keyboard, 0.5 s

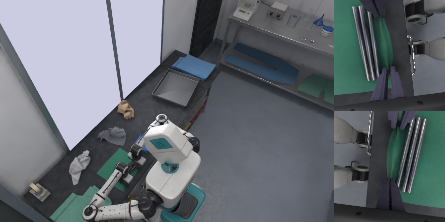R -126 1626 755, 0 100 -1, -84 1 55, 2. L -207 1626 629, -1 100 0, 84 1 -55, 9. Base. Camera 1639, 4 78 62, 100 -6 0

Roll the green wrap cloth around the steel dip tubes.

L> a1 w1 x3
